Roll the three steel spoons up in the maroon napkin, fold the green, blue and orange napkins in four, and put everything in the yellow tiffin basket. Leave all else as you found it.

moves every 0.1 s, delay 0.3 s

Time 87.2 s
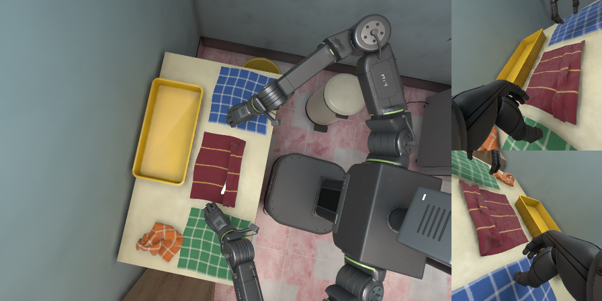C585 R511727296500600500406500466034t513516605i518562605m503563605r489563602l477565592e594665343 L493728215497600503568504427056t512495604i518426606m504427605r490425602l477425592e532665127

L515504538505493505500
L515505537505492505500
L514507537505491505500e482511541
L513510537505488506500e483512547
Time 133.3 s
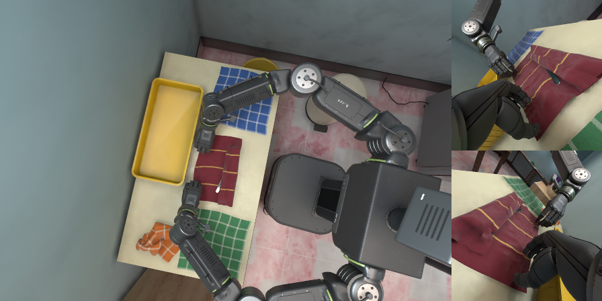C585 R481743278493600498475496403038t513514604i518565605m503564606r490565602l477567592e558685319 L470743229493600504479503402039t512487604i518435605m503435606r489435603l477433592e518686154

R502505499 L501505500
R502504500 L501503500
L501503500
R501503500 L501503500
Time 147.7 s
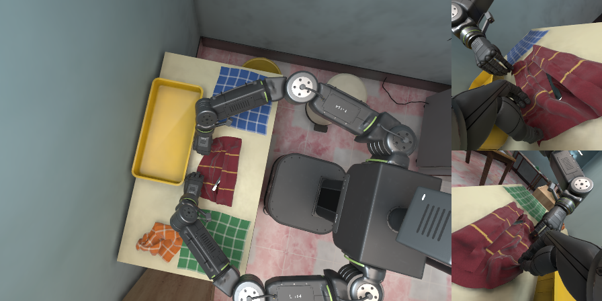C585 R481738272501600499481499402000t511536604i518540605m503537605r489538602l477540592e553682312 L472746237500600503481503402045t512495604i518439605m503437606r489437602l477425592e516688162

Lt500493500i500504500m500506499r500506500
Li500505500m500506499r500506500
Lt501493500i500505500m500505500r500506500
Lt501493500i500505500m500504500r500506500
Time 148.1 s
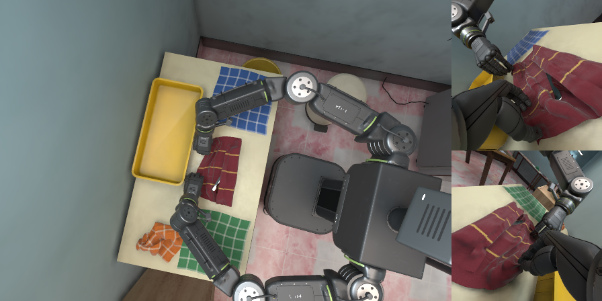C585 R481738272501600499481499402000t511536604i518540605m503537605r489538602l477540592e553682312 L472746237500600503481503402037t512494604i518443605m503443606r489443602l477424591e516688162

Lt501493500i500505500m500505500r500506500
Lt500493500i500505500m500505500r500506500
Lt500493500i500505500m500505500r500506500
Lt500493500i500505500m500505500r500506499
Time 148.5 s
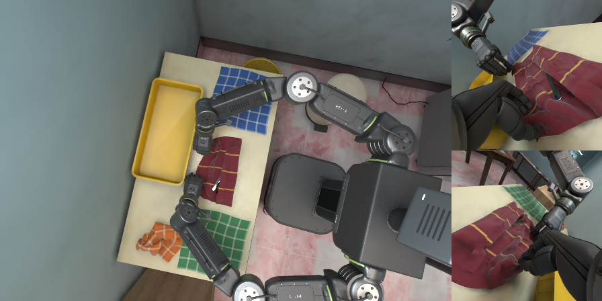C585 R481738272501600499481499402000t511536604i518540605m503537605r489538602l477540592e553682312 L472746237500600503481503402027t512490604i518450605m503451605r489452603l477424591e516688162

Lt501493500i500506499m500505500r500506499
Lt501493500i500506499m500505500
Lt501493500i500505499m500505500r500502500
Lt501493500
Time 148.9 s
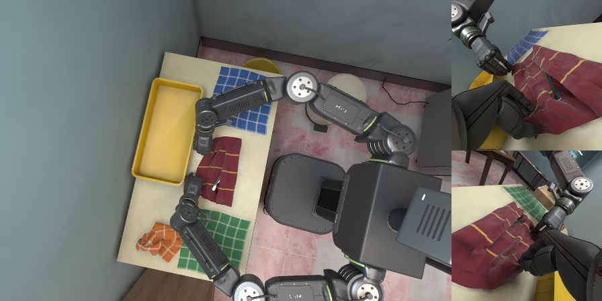C585 R481738272501600499481499402000t511536604i518540605m503537605r489538602l477540592e553682312 L472746237500600503481503402017t512486604i518456606m503457605r489459602l477424591e516688162

Lt501493500
Lt500493500
Lt500493500
Lt500493500
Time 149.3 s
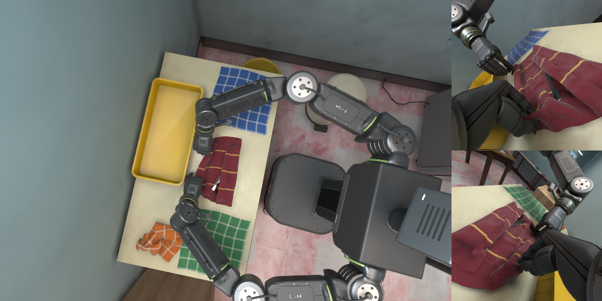C585 R481738272501600499481499402000t511536604i518540605m503537605r489538602l477540592e553682312 L472746237500600503481503402007t512481604i518461604m503462605r489462602l477424591e516688162

Lt500493500
Lt501494500
Lt501493500
Lt501490497i499505498m501503498l500502500
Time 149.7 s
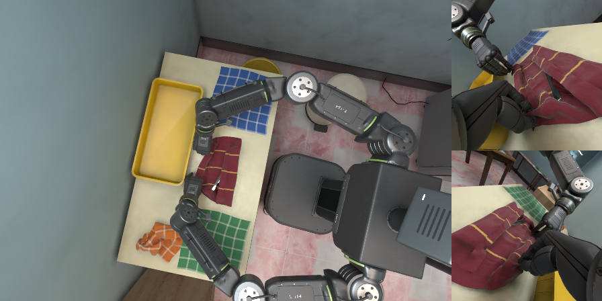C585 R481738272501600499481499402000t511536604i518540605m503537605r489538602l477540592e553682312 L472746237500600503481503402001t512475605i518462604m503462605r489462602l477424591e516688162

Lt503478492i498511495m501506497l500502501
Lt504469486i497516492m502509495l500503501
Lt504469485
Ll501501500
L502503501
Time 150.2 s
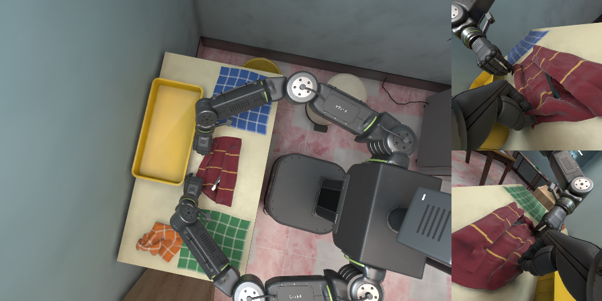C585 R481738272501600499481499402000t511536604i518540605m503537605r489538602l477540592e553682312 L472746237500600503481503402000t512472605i518462604m503462606r489462602l477426592e516688162

L502503502
hold
L502503502
L501503502
L501503502
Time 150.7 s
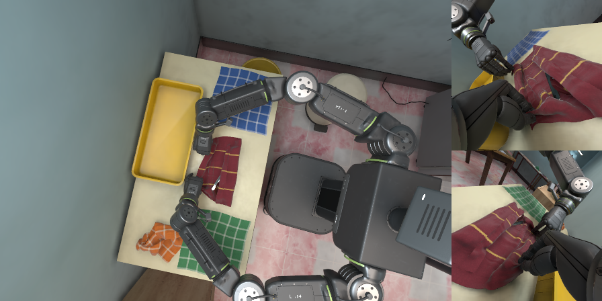C585 R481738272501600499481499402000t511536604i518540605m503537605r489538602l477540592e553682312 L472746238500600503481503402000t512471605i518462604m502463605r489462602l477427592e516688162

L502503502
L502503502
L502503502
L502503502
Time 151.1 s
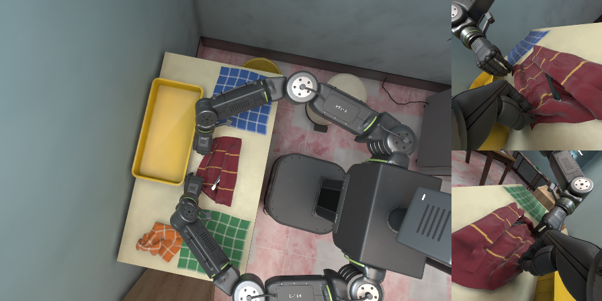C585 R481738272501600499481499402000t511536604i518540605m503537605r489538602l477540592e553682312 L473746238500600503481503402000t512471604i518462604m502463605r489462602l477427592e516688163

L502503502
L502503503
hold
L502503503
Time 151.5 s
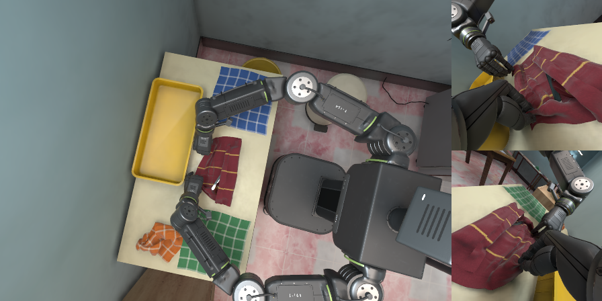C585 R481738272501600499481499402000t511536604i518540605m503537605r489538602l477540592e553682312 L473746239500600503481503402000t512471604i518462604m502463605r489462602l477427592e516688163

hold
L502503502
L502503502
hold
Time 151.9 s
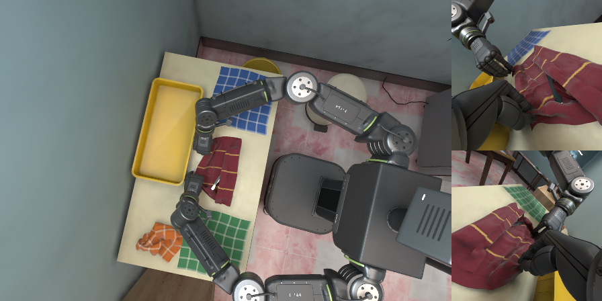C585 R481738272501600499481499402000t511536604i518540605m503537605r489538602l477540592e553682312 L473746240500600503481503402000t512471604i518461604m502463605r489462602l477427592e516688164

hold
L501503501
hold
hold
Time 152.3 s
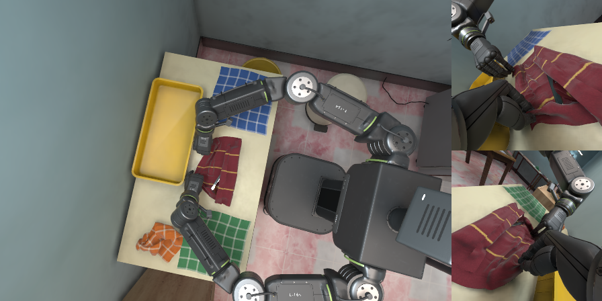C585 R481738272501600499481499402000t511536604i518540605m503537605r489538602l477540592e553682312 L473746240500600503481503402000t512471604i518461604m502463605r489462602l477427592e516688164

hold
L504484497498500500500e500486497
L506468494497500500500e500477492
L506466494497500501500e500475493
L505477495
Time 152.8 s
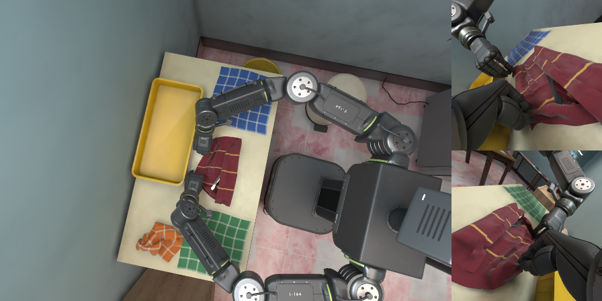C585 R481738272501600499481499402000t511536604i518540605m503537605r489538602l477540592e553682312 L473746240500600503481503402000t512471604i518461604m502463605r489462602l477427592e516688164

hold
hold
hold
hold
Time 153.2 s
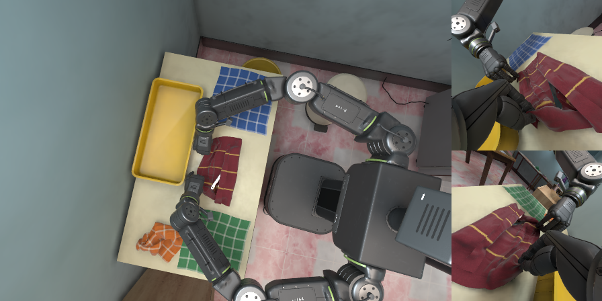C585 R481738272501600499481499402000t511536604i518540605m503537605r489538602l477540592e554682312 L474737239499600500481500402000t512471604i518461604m502463605r489462602l477427592e516681162

R502499500 L502499500
R509493499501501504500 L509494497500501503500
R522482496502502509500 L521484492501503508500
R536475493503503514500 L534478488503505513500
R544474491504503517500 L542477485504505516500
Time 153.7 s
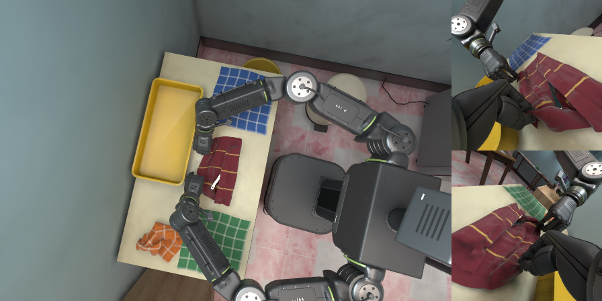C585 R481738272501600499481499402000t511536604i518540605m503537605r489538602l477540592e554682312 L474737239500600500481500402000t512471604i518461604m502463605r489462602l477427592e516681162

R547481490504502518500e540472538 L546484485505505518500e516478455
R547491489504501518500e537475530 L547492485505503518500
R540497490502500515500e529481521 L540497488504502515500
R527499493 L527499492
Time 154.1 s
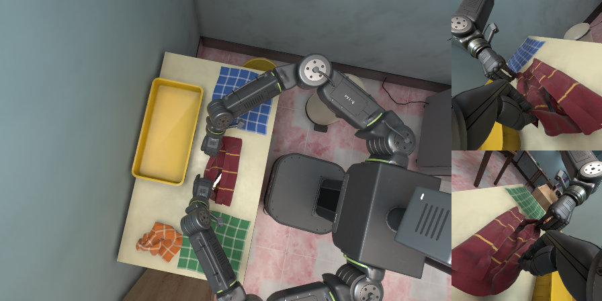C585 R489732271488599503479500402000t511537604i518540605m503537605r489538602l477540592e563675324 L482732236488599502478500403000t512471604i518461604m502463605r489462602l477427592e519676150

hold
hold
hold
hold
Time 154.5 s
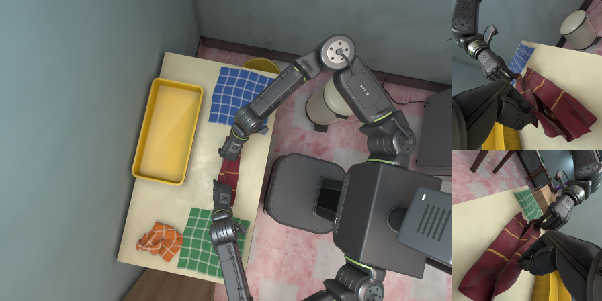C585 R500730268471596507478500403000t511538604i518541605m502537605r489538602l477540592e573668332 L493730232471596507475500403000t512470604i518461604m502463605r489462602l477427592e524669139

hold
hold
hold
hold
